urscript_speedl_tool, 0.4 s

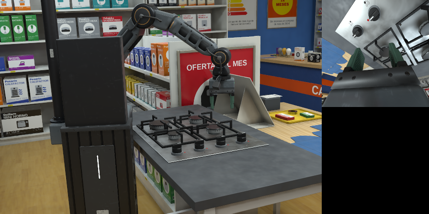R 226 313 1366, 1 100 0, -99 1 17, 64. Base. Camera 470, -1 22 98, 100 5 0

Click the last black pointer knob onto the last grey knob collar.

speedl(in_tool([-0.013, 0.091, -0.084, 0.00, 0.00, 0.00]), a=5)
rq_move(64)
set_base([0.000, 0.000, 0.000])
